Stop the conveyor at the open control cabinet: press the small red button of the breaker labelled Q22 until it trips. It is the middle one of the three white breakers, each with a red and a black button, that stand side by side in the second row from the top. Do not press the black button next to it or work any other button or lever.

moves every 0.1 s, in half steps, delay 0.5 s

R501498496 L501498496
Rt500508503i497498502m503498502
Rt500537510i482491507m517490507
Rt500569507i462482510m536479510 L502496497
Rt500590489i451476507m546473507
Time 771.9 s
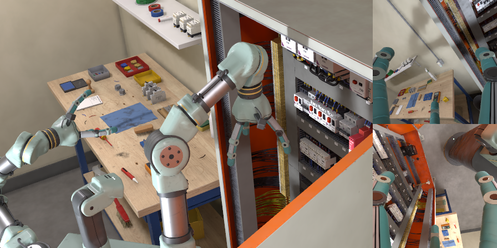C530 R516706576500600500406500533142t500418647i571541647m429541647e464685548 L403719658574507567566513426142t500582647i571459647m429459647e308759634

Rt500577476i458479502m542475502
Rt500545479m526484499
Ri493497499m506496500
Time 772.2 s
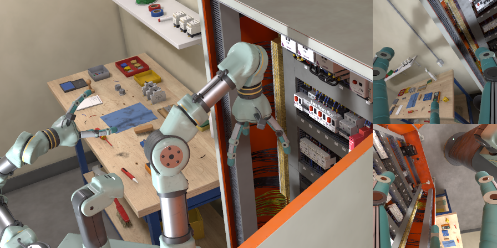C530 R516706576500600500406500533142t500423649i569540648m431540648e464685548 L403719658574507567566513426142t500582647i571459647m429459647e308759634

Rt500505496i498499499m501499499
Rt500496503i496496492m505498492
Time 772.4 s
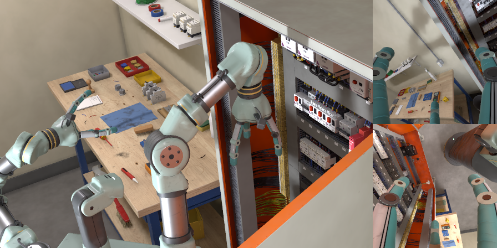C530 R516705576500600500406500533079t500469657i547530655m451528655e464685548 L403719658574507567566513426142t500582647i571459647m429459647e308759634

Rt500481510i492492474m510495474
Rt500473514i500496459m502499459
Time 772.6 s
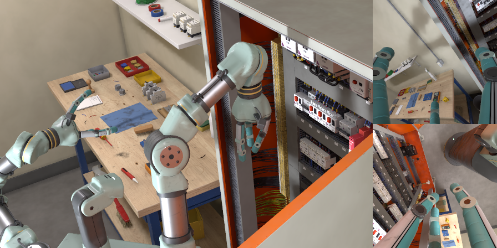C530 R516705576500600500406500533032t500520640i521516657m477513657e464685548 L403719658574507567566513426142t500582647i571459647m429459647e308759634

Rt500480508i506501465m495503464
Rt500483508i505504475m494506475
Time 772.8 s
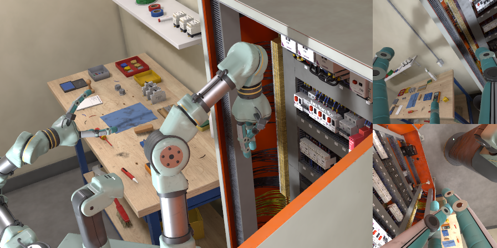C530 R516705576500600500406500533032t500529634i516514656m481510656e464685548 L403719658574507567566513426142t500582647i571459647m429459647e308759634

Rt500492503i502503491m499503488
Rt500494501i503502497m498502496
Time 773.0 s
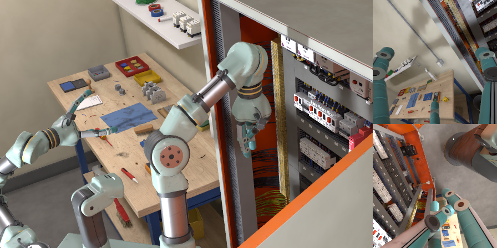C530 R516705576500600500406500533022t500527636i512510651m487507652e464685548 L403719658574507567566513426142t500582647i571459647m429459647e308759634

Ri502501498
R511500495504504501500m499501499
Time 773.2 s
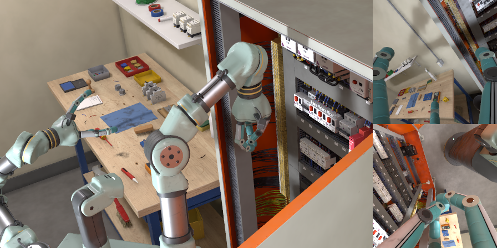C530 R516705576500600500406500533015t500518639i513505628m487504628e464685548 L403719658574507567566513426142t500582647i571459647m429459647e308759634

R525500496507512500500i500500498
R545502496514522501500
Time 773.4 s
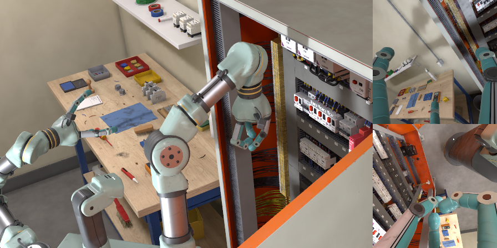C530 R516705576500600500406500533009t500505646i514508611m485508611e464685548 L403719658574507567566513426142t500582647i571459647m429459647e308759634

R561502497520530500500
R570502499524536498500
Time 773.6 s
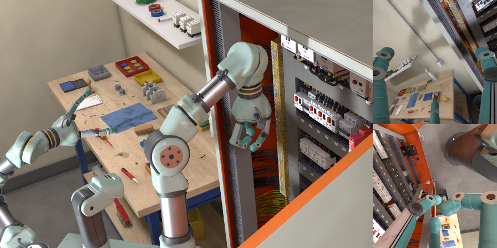C530 R516705576500600500406500533009t500502646i516509610m485509609e464685548 L403719658574507567566513426142t500582647i571459647m429459647e308759634

R570500502525540496500
R568500505526540494500
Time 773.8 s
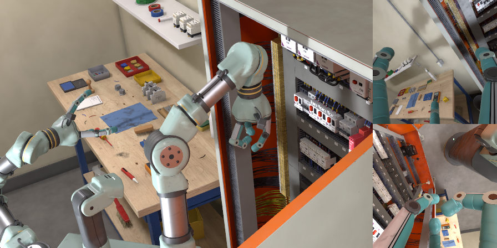C530 R516706576500600501406500534009t500500646i517509609m484509608e465685549 L403719658574507567566513426142t500582647i571459647m429459647e308759634

R563498509526540492500
R558498512524540490500
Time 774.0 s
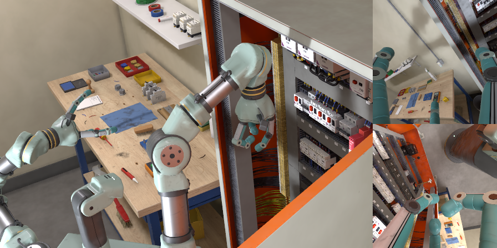C530 R520706576500600505409498540009t500500646i517509608m484509608e467686551 L402719658574507567566513426142t500582647i571459647m429459647e308759634

R551498518524540488500
R548498522524538488500
